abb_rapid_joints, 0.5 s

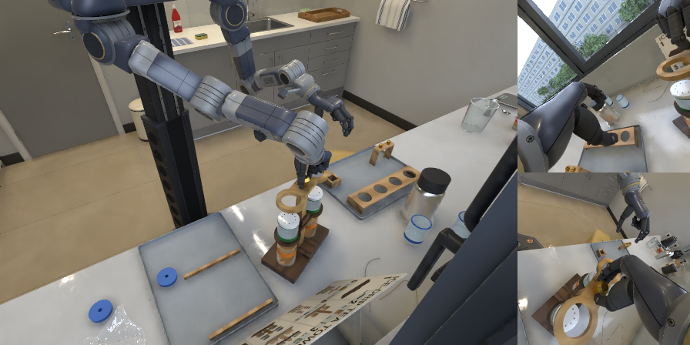R joints -17 69 43 32 -5 -106 -106, 591 -46 305, 0 -1 -100, -31 95 -1, 25, tips 15 26 125, 24 65 126, 7 66 126, -10 40 66, -21 39 59. L joints 70 19 -79 111 3 -53 19, 542 201 312, 43 -1 -90, -90 2 -43, 72, tips 15 -3 125, 24 -90 125, 6 -90 125, -10 -40 66, -22 -39 59. Torso joints 780. Base. Camera 872 -546 800, -51 58 -64, 76 65 -1
T_ROB_R: MoveAbsJ [-17.3,69.4,43.1,31.9,-4.7,-105.6,-105.9], vmax, fine, tool0;
T_ROB_R: g_MoveTo 24.5;
T_ROB_R: Set_thumb [14.9,26.0,125.1];
T_ROB_R: Set_index [24.0,65.3,126.1];
T_ROB_R: Set_middle [6.5,65.7,126.2];
T_ROB_R: Set_ring [-9.6,39.9,65.7];
T_ROB_R: Set_little [-21.4,38.9,59.4];
T_ROB_L: MoveAbsJ [69.6,19.1,-79.2,111.1,2.5,-53.4,18.8], vmax, fine, tool0;
T_ROB_L: g_MoveTo 72.5;
T_ROB_L: Set_thumb [14.5,-2.9,124.5];
T_ROB_L: Set_index [23.8,-90.4,125.4];
T_ROB_L: Set_middle [6.3,-90.3,125.2];
T_ROB_L: Set_ring [-10.3,-39.8,65.9];
T_ROB_L: Set_little [-21.8,-38.9,59.4];
Set_torso [779.9];
Set_base [0.0,0.0,0.0];

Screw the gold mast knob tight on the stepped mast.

T_ROB_R: MoveAbsJ [-19.7,66.7,44.8,39.2,-4.2,-105.0,-100.8], vmax, fine, tool0;
T_ROB_R: g_MoveTo 7.4;
T_ROB_R: Set_thumb [16.8,42.3,120.2];
T_ROB_R: Set_index [23.0,57.3,123.5];
T_ROB_R: Set_middle [5.6,57.9,122.7];
T_ROB_R: Set_ring [-9.6,40.2,61.8];
T_ROB_R: Set_little [-20.3,39.5,55.5];
T_ROB_L: MoveAbsJ [69.7,19.1,-79.2,111.1,2.5,-53.4,18.7], vmax, fine, tool0;
T_ROB_L: g_MoveTo 73.1;
T_ROB_L: Set_thumb [14.6,-2.1,124.5];
T_ROB_L: Set_index [23.8,-90.5,125.4];
T_ROB_L: Set_middle [6.3,-90.5,125.2];
T_ROB_L: Set_ring [-10.3,-39.7,65.8];
T_ROB_L: Set_little [-21.5,-38.8,59.4];
